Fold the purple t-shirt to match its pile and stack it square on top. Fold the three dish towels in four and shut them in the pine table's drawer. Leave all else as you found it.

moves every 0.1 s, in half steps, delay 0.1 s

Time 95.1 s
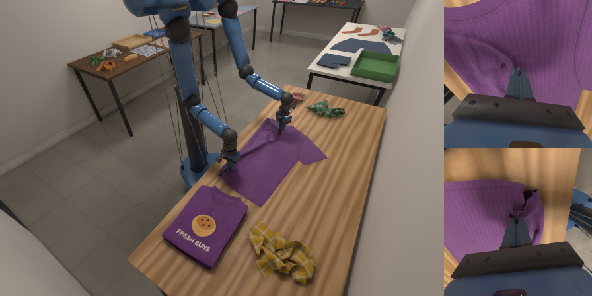C543 R505738464501600500416500555005e454665524 L589735540500600500548500412003e534658595

L473520491
L476522495
L478526495
L480528495
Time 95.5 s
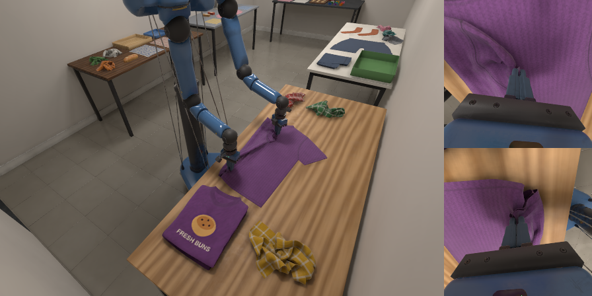C543 R505738463501600500416500555005e454665524 L583740538500600500548500412003e531658595

L486524497
L490516497
L494508499
L497504501
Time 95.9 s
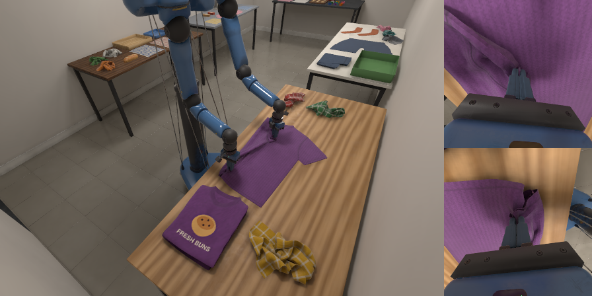C543 R505738464501600500416500555005e454665524 L580745537500600500548500412003e531658594

hold
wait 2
L499504502
L499508502
L499510502
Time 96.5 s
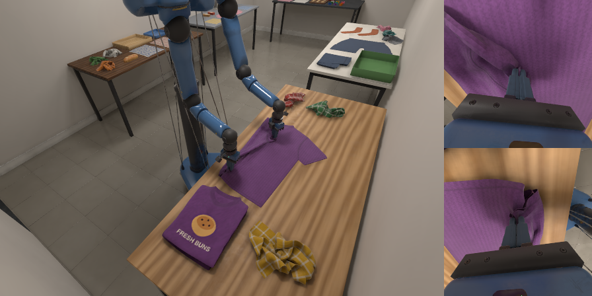C543 R505738464501600500416500555005e454665524 L579746537500600500548500412003e531658594

hold
L499508502
L499510502
L499510502
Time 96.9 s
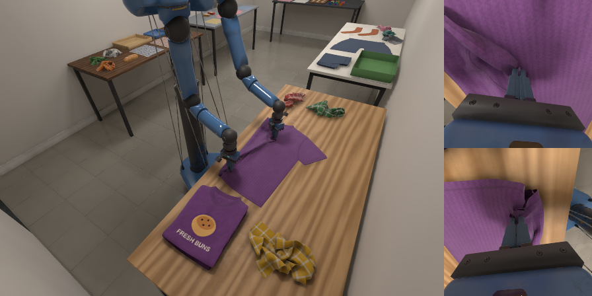C543 R505737464501600500416501555005e454665524 L580746537500600500548500412003e531658594

hold
L499512502
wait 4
R501500498502500501509
R498500495 L497512501
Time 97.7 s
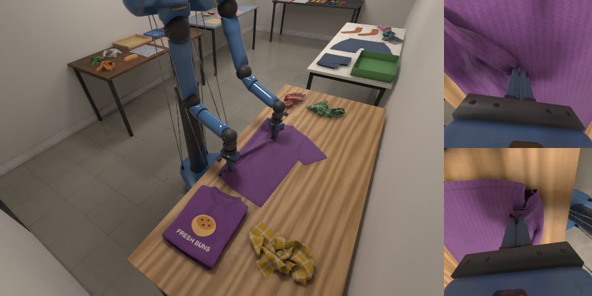C543 R504737464501600500416500555005e454665524 L580746537500600500548500412003e531658593

R495500493
R493500492499500502500
R494498490499500502509
R494498490
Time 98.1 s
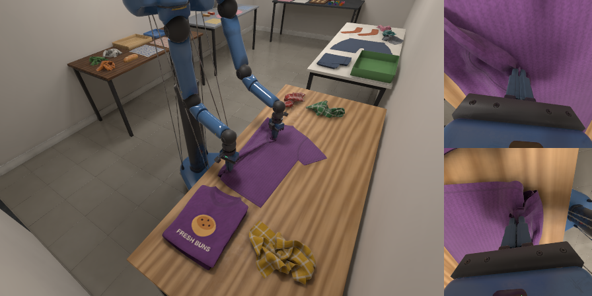C543 R503737462500600500416500555007e454665523 L579746537500600500548500412003e531658593

R494500490
R494500490
R494498490
R494498490
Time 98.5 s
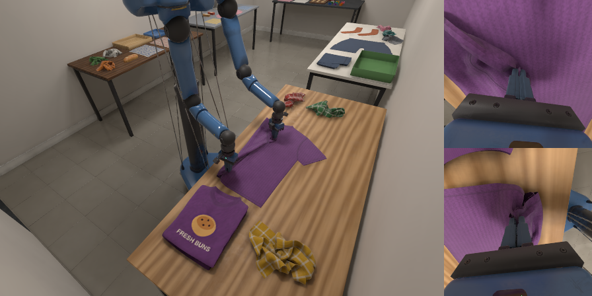C543 R502737460500600501416500555007e454665523 L579746537500600500548500412003e531658593

R492500489
R492500489
R494500490
R494498490
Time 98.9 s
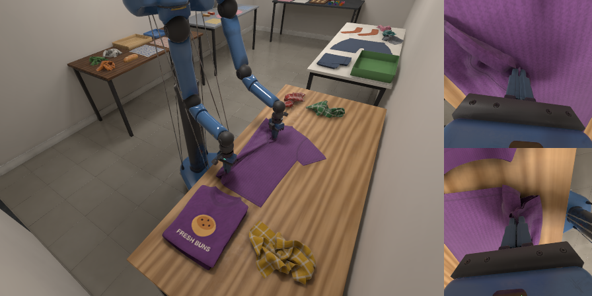C543 R500737458500600501416500555006e454665522 L579746537500600500548500412003e531658593

R492498489 L498512504
R493500492
R493500492
R494500490
